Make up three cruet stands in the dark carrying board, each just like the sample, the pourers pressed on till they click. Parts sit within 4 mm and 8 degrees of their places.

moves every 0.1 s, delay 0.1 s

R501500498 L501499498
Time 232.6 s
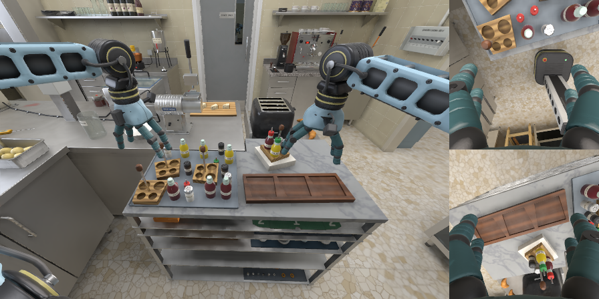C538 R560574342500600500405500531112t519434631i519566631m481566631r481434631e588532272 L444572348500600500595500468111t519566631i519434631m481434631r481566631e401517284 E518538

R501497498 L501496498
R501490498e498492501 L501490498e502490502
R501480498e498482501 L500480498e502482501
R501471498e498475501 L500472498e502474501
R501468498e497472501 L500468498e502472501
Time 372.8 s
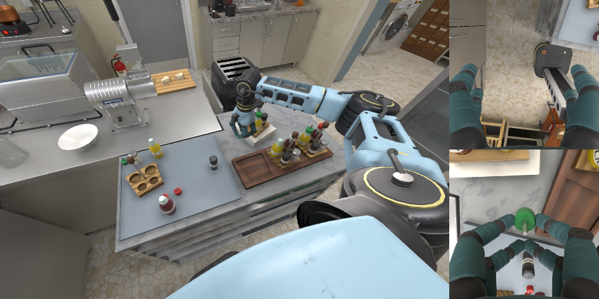C553 R522625368499600502555502416021t518483630i519520631m481506627r481494627e586567323 L385567256500600500587500549111t519566631i519434631m481434631r481566631e395519180 E470552

R570475479498537499500
R563483481498532499500
R547495485499522500500
R530505490499513500500
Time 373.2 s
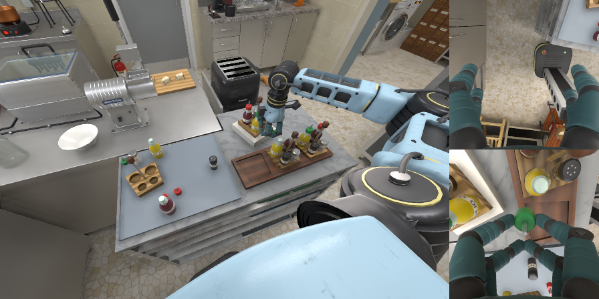C553 R544617361500600501515501401021t518483630i519520631m481506627r481494627e602558310 L384567256500600500587500549111t519566631i519434631m481434631r481566631e395519180 E470552

R515508495
hold
hold
hold
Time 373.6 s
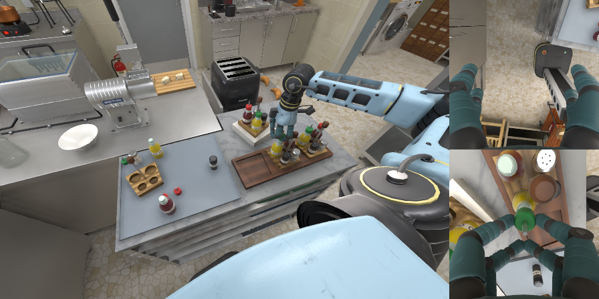C553 R552619359500600500504500400021t518483630i519520631m481506627r481494627e606555305 L384567256500600500587500549111t519566631i519434631m481434631r481566631e395519180 E470552

hold
hold
R500502499
R500504500
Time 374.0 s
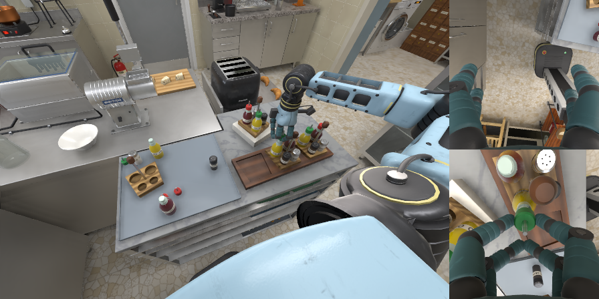C553 R552619359500600500504500400021t518483630i519520631m481506627r481494627e606555305 L384567256500600500587500549111t519566631i519434631m481434631r481566631e395519180 E470552

R500506500
R500506499
R500507499
R501507498
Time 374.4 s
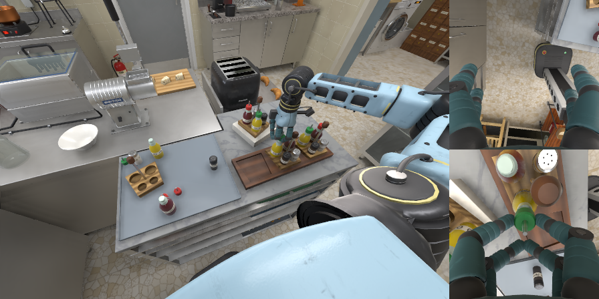C553 R552621359500600500504500400021t518483630i519520631m481506627r481494627e606555305 L384567256500600500587500549111t519566631i519434631m481434631r481566631e395519180 E470552

R501506499
R500505499
R500503499
hold
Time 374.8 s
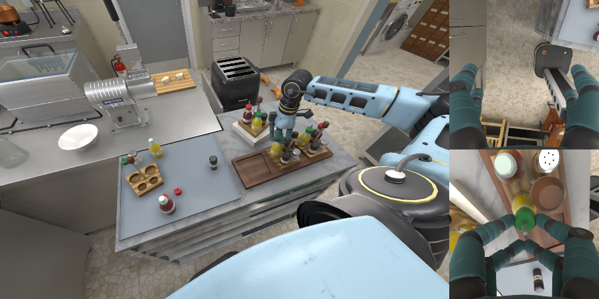C553 R552623359500600500504500400021t518483630i519520631m481506627r481494627e606555306 L384567256500600500587500549111t519566631i519434631m481434631r481566631e395519180 E470552

hold
hold
R500500499t500516494i500472487m500488494r500512494
R500501499t500530484i500456469m500471478r500529478
R500502499t500541470i500446445m500460456r500540456
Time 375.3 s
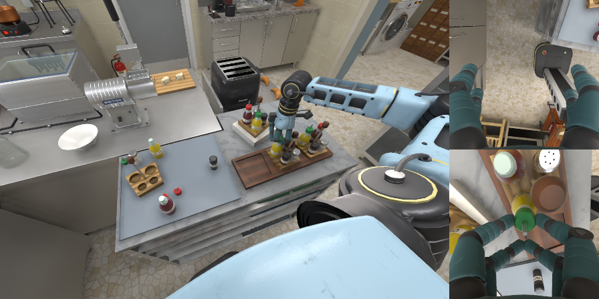C553 R552623359500600500504500400020t518483630i519519631m481505626r481494626e606555306 L384567256500600500587500549111t519566631i519434631m481434631r481566631e395519180 E470552

R501503499t500541469i500447444
R501506499i500446443m500460455r500540455
R500509500t501540471
R500511500
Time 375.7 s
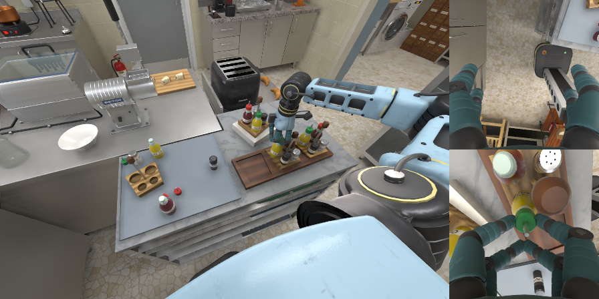C553 R552624359500600500504500400018t518485629i519519630m481504626r481495626e606556306 L384567256500600500587500549111t519566631i519434631m481434631r481566631e395519180 E470552

R500513500
R501513501t500540470i500446444
hold
R502506500
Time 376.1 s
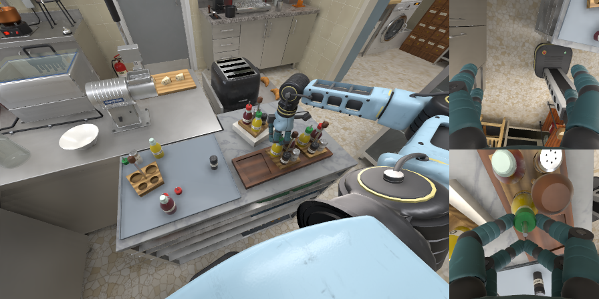C553 R552625360501600500504500400018t520484629i519518630m481504626r481495626e605556308 L384568256500600500587500549111t519566631i519434631m481434631r481566631e395519182 E470552

R502500499
R501499499
hold
R501500499
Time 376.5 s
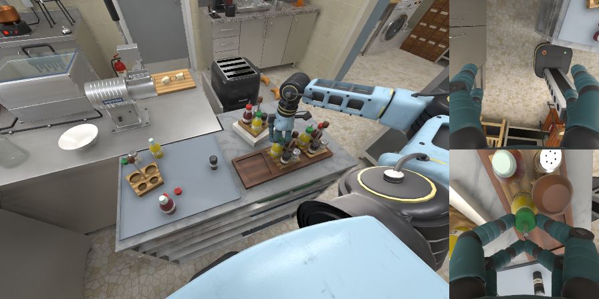C553 R552624359500600500504500400018t520484628i519519630m481504626r481495626e606556306 L384567256500600500587500549111t519566631i519434631m481434631r481566631e395519180 E470552

hold
hold
hold
Rt499523488i500464479m500475481r500525481
R500499499t499500500i500499500m500501500r500501500
